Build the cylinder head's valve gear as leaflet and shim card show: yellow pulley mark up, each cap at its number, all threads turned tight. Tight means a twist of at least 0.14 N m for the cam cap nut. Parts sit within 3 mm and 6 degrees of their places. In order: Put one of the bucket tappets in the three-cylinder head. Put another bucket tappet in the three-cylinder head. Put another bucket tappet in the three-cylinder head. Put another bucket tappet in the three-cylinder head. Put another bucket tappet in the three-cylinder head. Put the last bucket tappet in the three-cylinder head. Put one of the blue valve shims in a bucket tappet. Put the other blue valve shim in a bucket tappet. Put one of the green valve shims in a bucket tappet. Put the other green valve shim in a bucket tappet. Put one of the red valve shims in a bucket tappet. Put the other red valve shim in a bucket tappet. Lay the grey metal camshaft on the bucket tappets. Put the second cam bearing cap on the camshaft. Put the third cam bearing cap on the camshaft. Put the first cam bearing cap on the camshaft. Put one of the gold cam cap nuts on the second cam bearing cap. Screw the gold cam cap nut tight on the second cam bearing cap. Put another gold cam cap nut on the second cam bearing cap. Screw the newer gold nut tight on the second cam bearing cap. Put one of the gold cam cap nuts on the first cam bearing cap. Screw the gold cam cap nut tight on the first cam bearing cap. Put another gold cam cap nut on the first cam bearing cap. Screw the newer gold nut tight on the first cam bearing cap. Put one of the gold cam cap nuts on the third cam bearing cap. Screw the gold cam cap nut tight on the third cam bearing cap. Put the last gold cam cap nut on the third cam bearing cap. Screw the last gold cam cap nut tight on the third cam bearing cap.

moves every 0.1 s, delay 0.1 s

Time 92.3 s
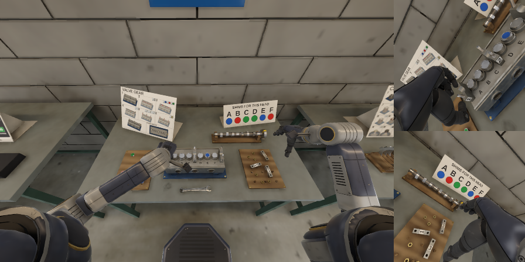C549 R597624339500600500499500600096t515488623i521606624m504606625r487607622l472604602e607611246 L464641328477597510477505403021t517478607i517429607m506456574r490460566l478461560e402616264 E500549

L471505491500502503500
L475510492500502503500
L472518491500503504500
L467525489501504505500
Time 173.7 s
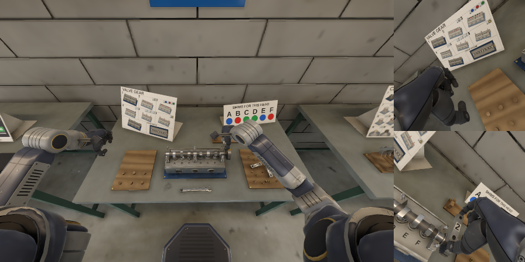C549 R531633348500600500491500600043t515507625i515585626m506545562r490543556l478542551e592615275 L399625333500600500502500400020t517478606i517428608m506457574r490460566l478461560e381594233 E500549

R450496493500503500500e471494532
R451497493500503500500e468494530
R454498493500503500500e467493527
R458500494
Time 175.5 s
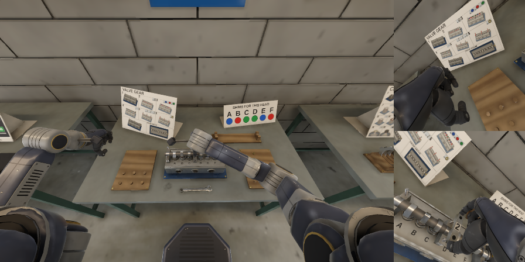C549 R497639343500600500498500600043t515507625i515585626m506545562r490543556l478542551e569613293 L399625333500600500502500400020t517478606i517428608m506457574r490460566l478461560e382594233 E500549

R500503498500501500500
R500506497
R500507498
R501506499
hold
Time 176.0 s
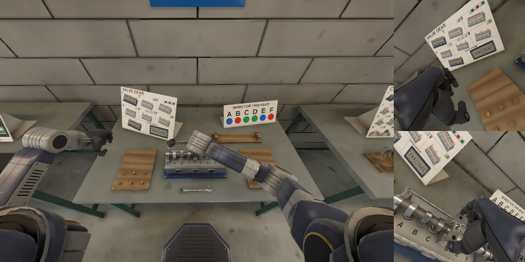C549 R497642343500600500499500600043t515507625i515585626m506545562r490543556l478542551e569614292 L399625333500600500502500400020t517478606i517428608m506457574r490460566l478461560e382594233 E500549

Rt499511499
R501499499
hold
R501500499
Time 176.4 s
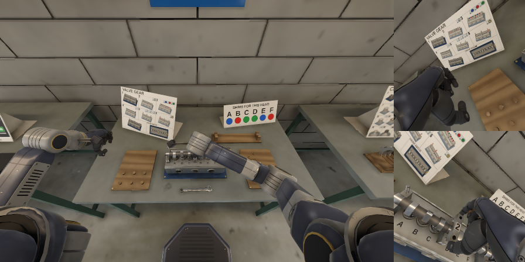C549 R497643343500600500499500600043t514507624i515585626m506545562r490543556l478542551e569615291 L399625333500600500502500400020t517478606i517428608m506457574r490460566l478461560e382594233 E500549

R501505499e502499500
R501511499
R502513499t501512500
R501512499
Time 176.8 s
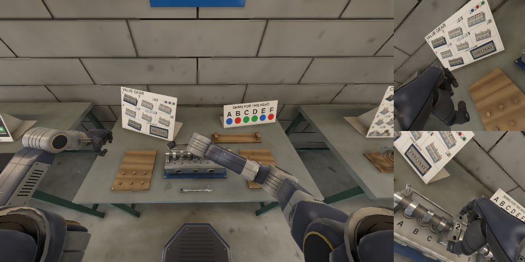C549 R497645343500600500498500600043t514507624i515585626m506545562r490543556l478542551e570615291 L399625333500600500502500400020t517478606i517428608m506457574r490460566l478461560e382594233 E500549

R501507499
hold
hold
Rt501506500i501494500
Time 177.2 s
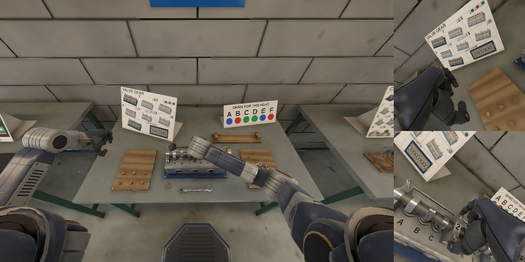C549 R497649343500600500499500600044t515506624i515586625m506545562r490543556l478542551e570616289 L399625333500600500502500400020t517478606i517428608m506457574r490460566l478461560e382594233 E500549

Rt500499500i500499500
Rt500498500i500501500
Rt500497500i500503500
Rt500497500i500504500
Rt500494500i500507500m500499503r500499502l500499501
Rm500499506r500498506l501498505
Rr500499505l500499504
Rm500500506r500499503l500499503
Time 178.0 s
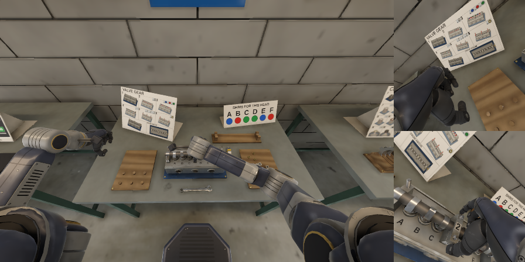C549 R497649343500600500499500600054t514500624i515593626m506544565r490541558l478540552e570616289 L399625333500600500502500400020t517478606i517428608m506457574r490460566l478461560e382594233 E500549

Rm500500506r500500502l500499504
R501494499m500500505l501499504
R501485499r500500502
R504479498r500500502
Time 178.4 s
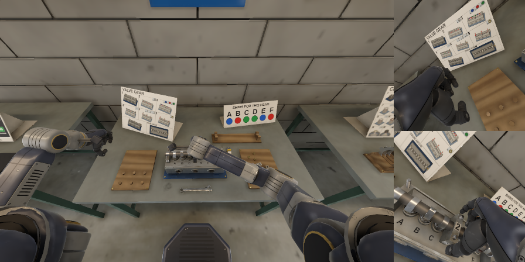C549 R497648343500600500499500600055t514499624i515594626m506544573r490541562l478539558e570616290 L399625333500600500502500400020t517478606i517428608m506457574r490460566l478461560e382594233 E500549

R510477497r500500502l500500501
R521480497r500500502e515496500
R534488496500499500500e525500489
R545494494r500500501e531506477
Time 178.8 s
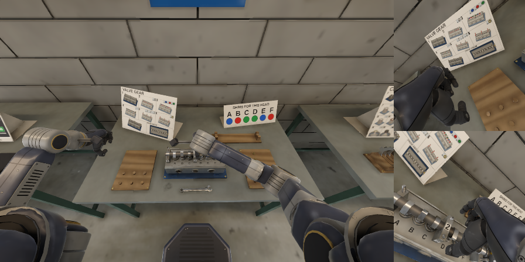C549 R501639342500600500499500600055t514499624i515594626m506544574r490541565l479539559e573614291 L399625333500600500502500400020t517478606i517428608m506457574r490460566l478461560e382594233 E500549

R551496492e532508469
R553496492e531507465
R553497493e529505463
R553500493e526504460
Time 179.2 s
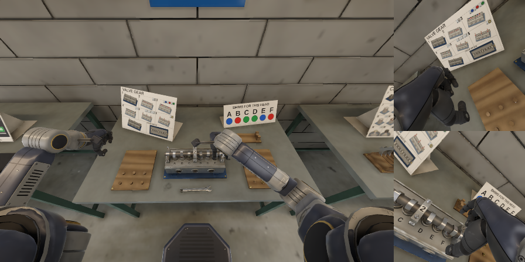C549 R522637340499600500498500600055t514499624i515594626m506544574r490541565l479539559e586617278 L399625333500600500502500400020t517478606i517428608m506457574r490460566l478461560e381594233 E500549

R554504493500499499500e522504457
R553507493e518503456
R553510493e515501457
R552514493e512499458
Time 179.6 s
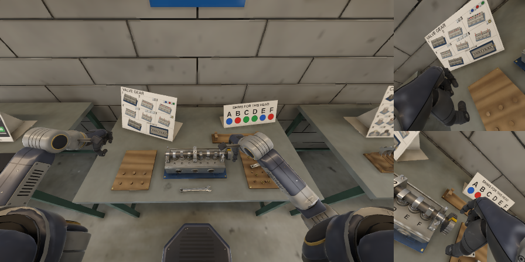C549 R545638337500600500496500600055t514499624i515594626m506544574r490541565l479539559e596619259 L399625333500600500502500400020t517478606i517428608m506457574r490460566l478461560e381594233 E500549

R551518493
R550520493500500500500
R549521493
R549521494500499500500
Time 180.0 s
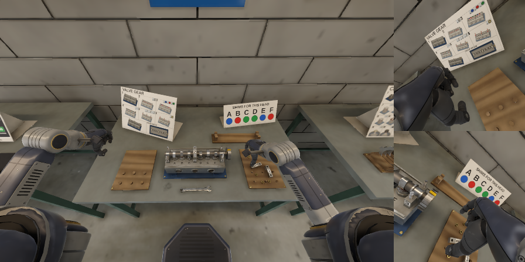C549 R567645335500600500496500600055t514499624i515594626m506544574r490541565l479539559e600618241 L399625333500600500502500400020t517478606i517428608m506457574r490460566l478461560e381594233 E500549

R549522494
R548522493e508489482
R547521493
R541522494
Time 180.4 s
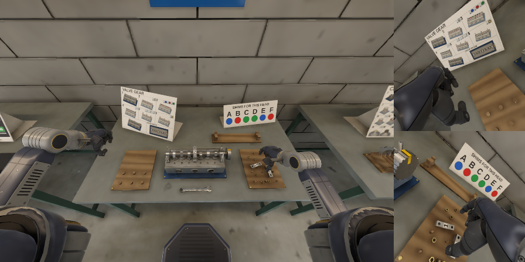C549 R588655333500600500495500600055t514499624i515594626m506544574r490541565l479539559e603615230 L399625333500600500502500400020t517478606i517428608m506457574r490460566l478461560e381594233 E500549

R530525496500500500500
R518524497
R508521498
R502515499
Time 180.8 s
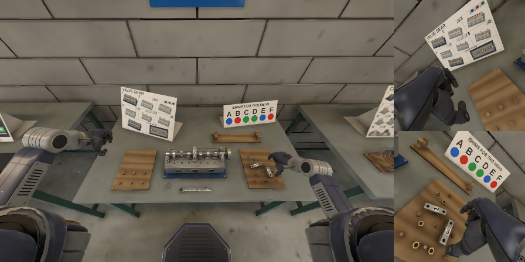C549 R602666331500600500495500600055t514499624i515594626m506544574r490541565l479539559e603614228 L399625333500600500502500400020t517478606i517428608m506457574r490460566l478461560e381594234 E500549

hold
R500501499
hold
hold
hold
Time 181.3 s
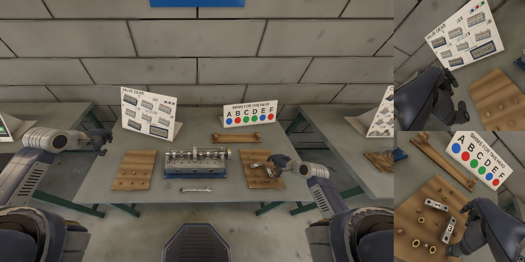C549 R603670331500600500495500600055t514499624i515594626m506544574r490541565l479539559e602615228 L399625333500600500502500400020t517478606i517428608m506457574r490460566l478461560e381594233 E500549

hold
R499499500
hold
R499500499
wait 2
R500507499
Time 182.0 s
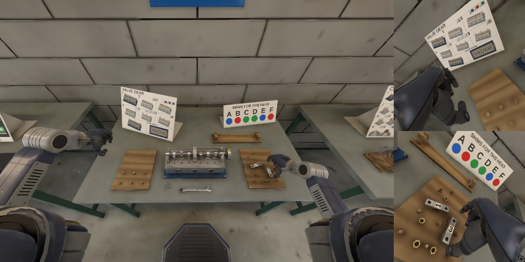C549 R603670331500600500495500600055t514499624i515594626m506544574r490541565l479539559e602615228 L399625333500600500502500400020t517478606i517428608m506457574r490460566l478461560e381594233 E500549

R499516499
R499519499
R499516499
R500509499
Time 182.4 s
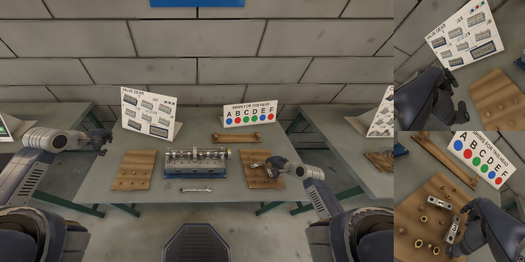C549 R602676331500600500495500600055t514499624i515594626m506544574r490541565l479539559e600616228 L399625333500600500502500400020t517478606i517428608m506457574r490460566l478461560e381594233 E500549

hold
R500500499
hold
Rt500504500i500497500
Rt500505500i500496500
Rt500505500i500496500
